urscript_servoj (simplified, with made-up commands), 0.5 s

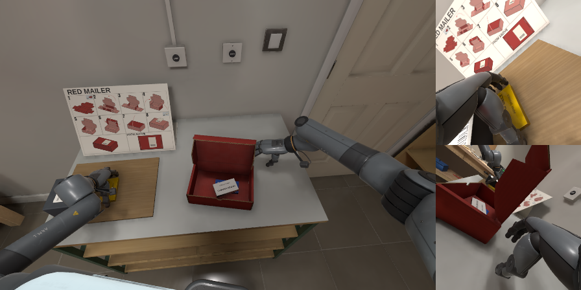R joints 55 35 -67 53 130 -53 -88, 615 -93 855, 2 26 -96, 8 96 26, 62, tips 17 8 124, 27 86 125, 6 86 125, -16 86 121. L joints -24 57 -14 104 11 -40 55, 416 482 824, -3 8 -100, -95 -32 0, 96, tips 16 19 119, 30 -112 120, 6 -113 121, -19 -113 118. Torso joints 764. Base. Head 9 50. Camera 127 12 1515, 64 10 -76, 15 -99 0
right: servoj([0.9558, 0.6196, -1.1614, 0.9321, 2.2653, -0.9261, -1.5279])
right: rq_move(91)
right: set_thumb([0.017, 0.008, 0.124])
right: set_index([0.027, 0.086, 0.125])
right: set_middle([0.006, 0.086, 0.125])
right: set_ring([-0.016, 0.086, 0.121])
left: servoj([-0.4226, 0.9912, -0.2491, 1.8218, 0.1839, -0.6976, 0.9622])
left: rq_move(0)
left: set_thumb([0.016, 0.019, 0.119])
left: set_index([0.030, -0.112, 0.120])
left: set_middle([0.006, -0.113, 0.121])
left: set_ring([-0.019, -0.113, 0.118])
set_torso([0.764])
set_base([0.000, 0.000, 0.0000])
set_head([0.1487, 0.8707])

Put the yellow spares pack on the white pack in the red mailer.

right: set_index([0.028, 0.086, 0.125])
right: set_ring([-0.017, 0.086, 0.121])
left: servoj([-0.4211, 0.9837, -0.2522, 1.8147, 0.1755, -0.6926, 0.9624])
left: set_thumb([0.016, 0.009, 0.123])
left: set_index([0.029, -0.104, 0.124])
left: set_middle([0.006, -0.105, 0.124])
left: set_ring([-0.018, -0.105, 0.121])
set_base([0.000, 0.000, 0.0004])
set_head([0.1472, 0.8707])
